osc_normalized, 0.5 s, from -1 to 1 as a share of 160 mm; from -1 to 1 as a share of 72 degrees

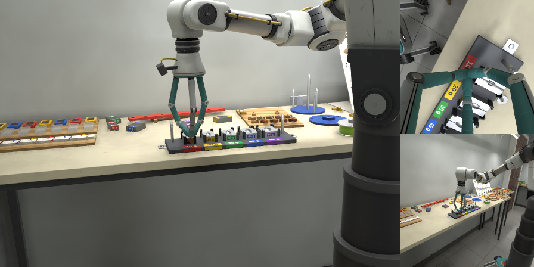R 502 -107 50, 0 0 -100, 76 -65 0, 0, tips 0 -3 199, 4 4 200, -5 3 200. Base. Camera -184 697 342, 61 -75 -27, -78 -63 -3

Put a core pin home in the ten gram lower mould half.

[-0.015, 0.015, -0.092, 0.000, 0.000, 0.000, 1.00, 0.000, -0.044, 0.018, 0.051, 0.034, 0.028, -0.058, 0.034, 0.026, 0.000, 0.000, 0.000]
